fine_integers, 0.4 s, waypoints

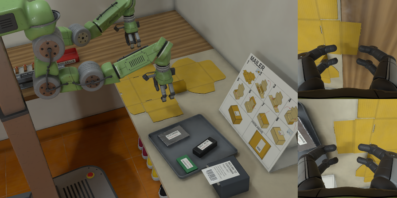R 510 -225 113, 1 12 -99, 13 98 12, 48, tips 18 -32 131, 18 32 131, -18 31 131, -18 -32 131. L 571 262 113, -2 -12 -99, 12 99 -12, 48, tips 18 32 131, 18 -31 131, -18 -32 131, -18 31 131. Base. Camera -62 -1528 1134, 29 75 -59, 90 -42 -10
50956,-22537,11266,2010,31259,1926,4765,1844,-3178,13062,1842,3186,13067,-1842,3142,13061,-1842,-3160,13085,57098,26206,11341,-1919,-31202,1827,4757,1849,3210,13111,1842,-3148,13061,-1842,-3165,13077,-1842,3145,13074,0,0,0

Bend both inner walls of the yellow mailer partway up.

50672,-24023,-137,1994,31205,1992,4759,1844,-3160,13041,1842,3196,13058,-1842,3151,13053,-1842,-3169,13076,57444,27804,-13,-1923,-31229,1955,4763,1849,3212,13103,1842,-3157,13052,-1842,-3175,13068,-1842,3153,13065,2,-1,0
